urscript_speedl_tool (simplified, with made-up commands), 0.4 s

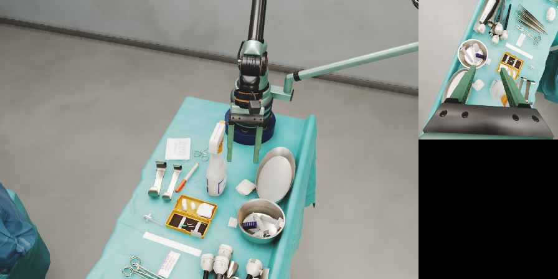R 79 768 733, -7 90 -44, -100 -6 2, 56. Camera 984, -1 69 72, 100 1 0

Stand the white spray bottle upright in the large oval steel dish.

speedl(in_tool([-0.087, 0.105, -0.164, -0.07, -0.45, 0.37]), a=5)
rq_move(63)
